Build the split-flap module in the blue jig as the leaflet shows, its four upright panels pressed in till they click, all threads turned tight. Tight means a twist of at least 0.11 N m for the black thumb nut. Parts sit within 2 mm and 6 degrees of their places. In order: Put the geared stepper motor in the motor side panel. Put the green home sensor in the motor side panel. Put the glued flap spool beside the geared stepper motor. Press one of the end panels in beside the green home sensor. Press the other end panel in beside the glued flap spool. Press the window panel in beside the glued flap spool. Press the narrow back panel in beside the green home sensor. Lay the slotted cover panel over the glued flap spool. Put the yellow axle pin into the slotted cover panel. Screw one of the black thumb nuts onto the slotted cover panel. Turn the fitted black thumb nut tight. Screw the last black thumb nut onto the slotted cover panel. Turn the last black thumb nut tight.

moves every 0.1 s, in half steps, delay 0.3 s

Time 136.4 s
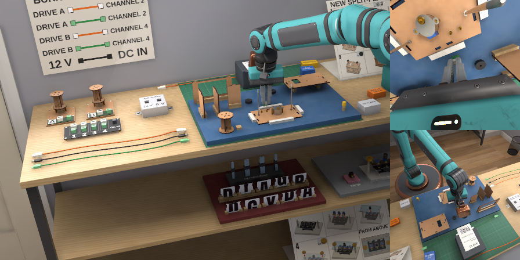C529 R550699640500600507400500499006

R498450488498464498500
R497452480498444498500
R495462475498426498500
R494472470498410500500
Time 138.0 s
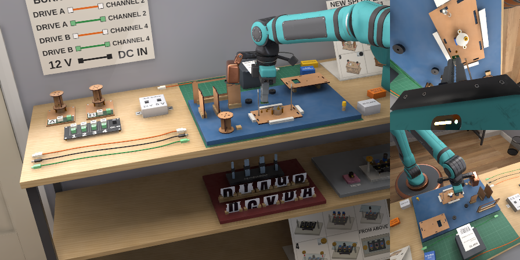C529 R546690626493600500506500400006

hold
hold
hold
R502496498
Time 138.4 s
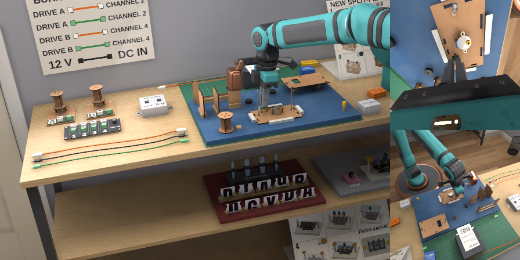C529 R546694625492600499518500402006

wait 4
R502500498
R502502498
R500504498
R500504498
R500504498
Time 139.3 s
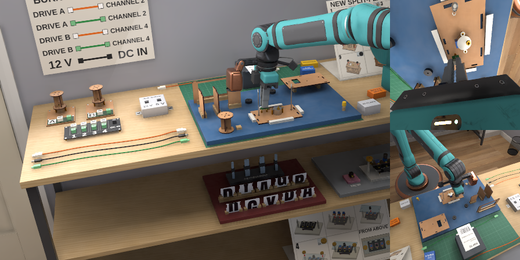C529 R546694625492600499518500402006

R502504498
R502504498
R502504498
R500502498
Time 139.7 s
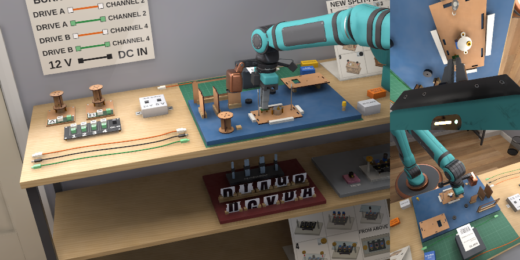C529 R546695625492600499518500402006

hold
R500498498
hold
hold
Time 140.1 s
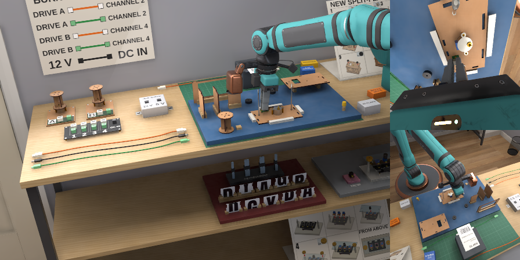C529 R546696625492600499518500402006

R502498498500500500511
hold
hold
R500496498
hold
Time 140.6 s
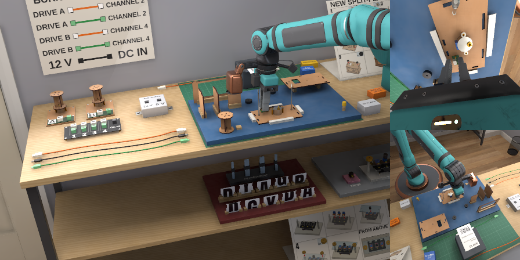C529 R546696625493600499518500402017

hold
hold
R502480498
R501462496
R492436490502502502500
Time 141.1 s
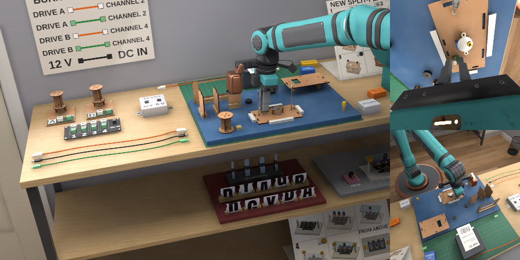C529 R546696625493600499518500402017

R479418482501508504540
R450414462502516513540
R423422444503526519540
R400444426502532525524
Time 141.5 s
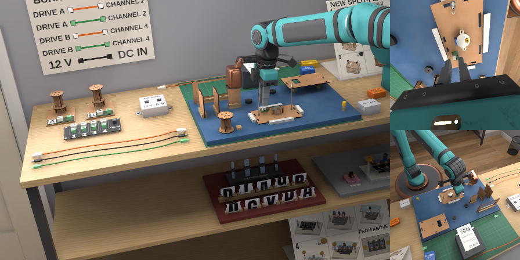C529 R545690625492600499517500401017

R389466418501536528500
R391486420500534528500
R400500426499532526500
R417508438499526522500
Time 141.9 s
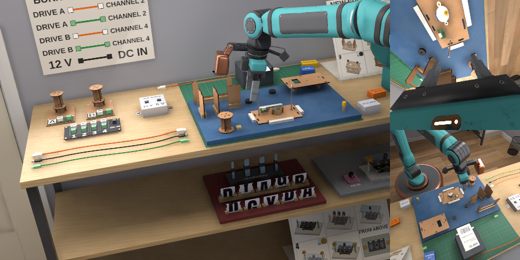C529 R532678616482598502502503400071

R435516450497520520500
R459520468497514514500
R479522480
R493514491
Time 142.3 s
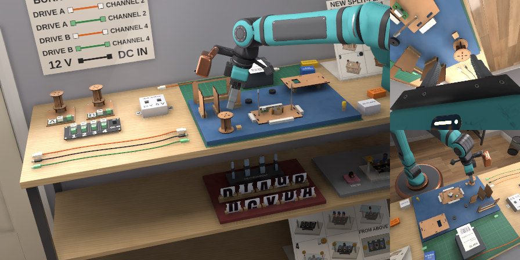C529 R516678604470595506484502401071

hold
hold
hold
hold
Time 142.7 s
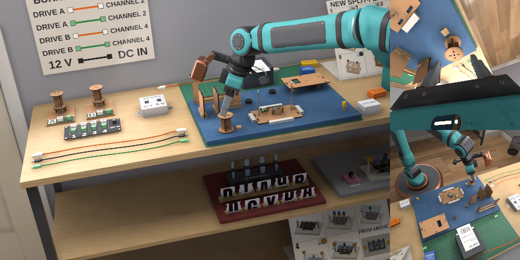C529 R512682601466594507480500402071

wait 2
R502506498
R502516498502498500500
R502528498
R502532498
R502528498
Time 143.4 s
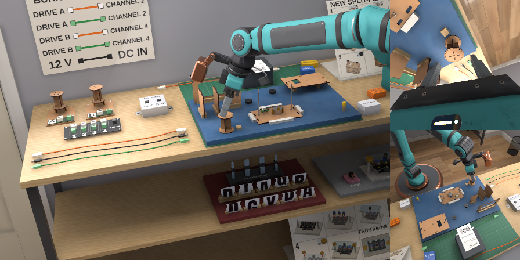C529 R512683601465594507480500402071

R502520498
R502510498
hold
hold
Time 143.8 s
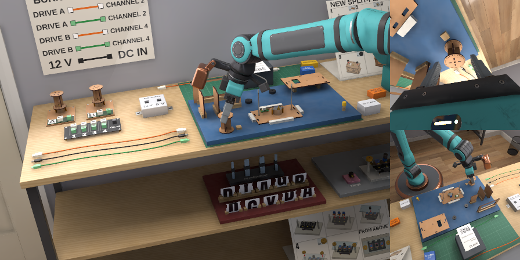C529 R512688601466594507481500402071

R500498498500500500460
R500498498500500500460
R502498498500500500460
R502498498500500500460
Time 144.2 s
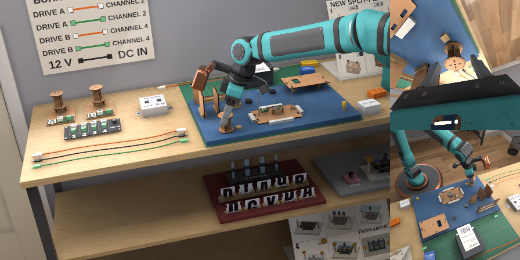C529 R512689601466594507481500402071

R502498498500500500490
R502498498500500500490
R502498498500500500490
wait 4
R502482498
R502466498
R504440499
R508420501500504500500
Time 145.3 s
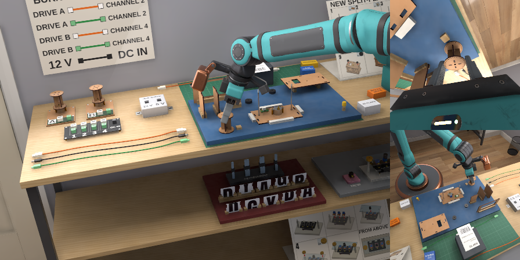C529 R512689601466594507481500402047

R517394504498512498500
R532376509498522498500
R560372520497542494500
R588382533496562493500
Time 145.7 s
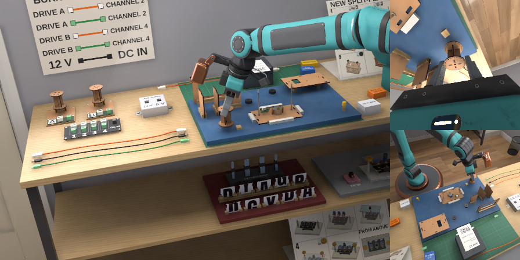C529 R512682601466594507480500402047

R620414544498584492500
R640448554500600494500
R650492557505606497500
R648528555507604500500
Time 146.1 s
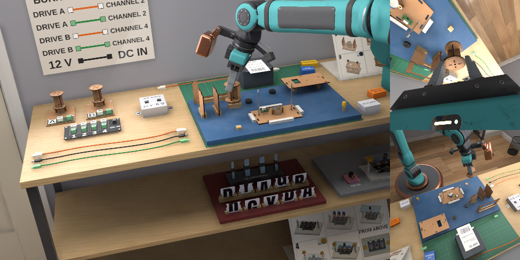C529 R520662605470595512461499408047

R625566544510588501500
R596590535509566501500
R559598521506542501500
R533590510504522500500
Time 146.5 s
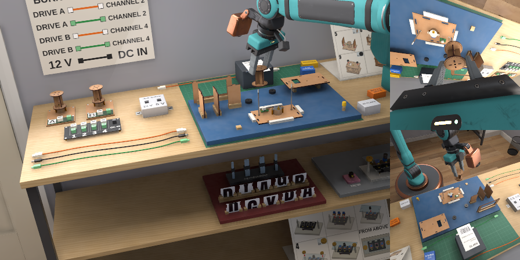C529 R544658614482595526417500445047

R516570502
R507548498
R503526499500502500500
hold
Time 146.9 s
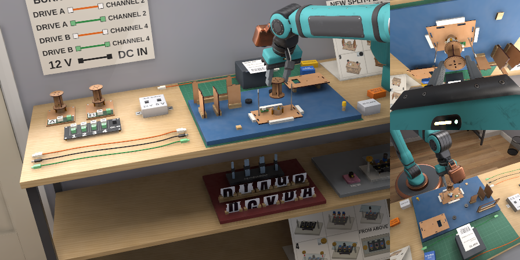C529 R556672619491594534404500472047

hold
hold
hold
hold
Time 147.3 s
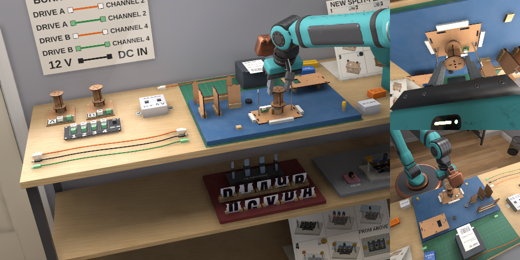C529 R556679619491594534403501474047

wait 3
R503498499
R503502499
R503504499
R503504499
R503504499
R503506499
R501506498
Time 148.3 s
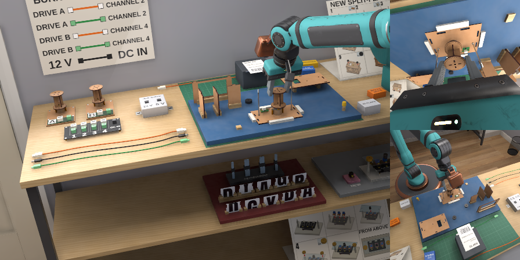C529 R557680619491594534403501474047

R501506496
R501506496
hold
R503504499
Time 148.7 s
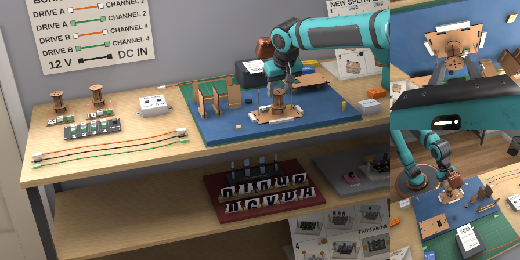C529 R557681619491594534403501474047

hold
hold
hold
R501498498500500500514
